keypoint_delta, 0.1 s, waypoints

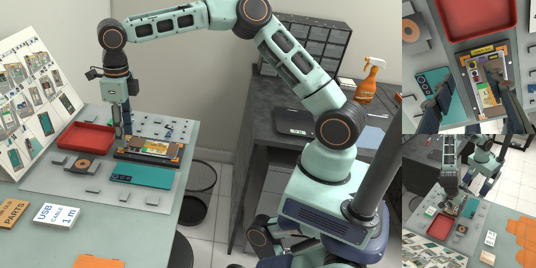R -157 547 798, 10 99 -2, 12 1 99, 53. Base. Camera 1444, 6 55 83, 99 -11 0

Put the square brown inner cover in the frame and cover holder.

R518515533544490494544490494 B500500500
